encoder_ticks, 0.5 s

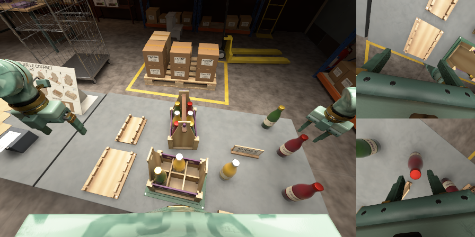R joints 93 72 -118 74 -102 74 -145, 415 -562 194, 0 0 -100, -84 -55 0, 52. L joints 100 80 -104 120 120 -102 72, 357 381 310, 0 0 -100, 0 -100 0, 110. Torso joints 462. Base. Head 0 52. Camera 106 0 693, 62 0 -78, 0 -100 0
3101,2867,703,2885,887,2893,403,52,3191,2955,869,3413,3411,893,2862,110,462,0,0,2048,2048,2635

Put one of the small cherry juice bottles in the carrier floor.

3040,2839,711,2845,924,2835,408,52,3191,2955,869,3413,3411,893,2862,110,462,0,0,2048,2048,2635
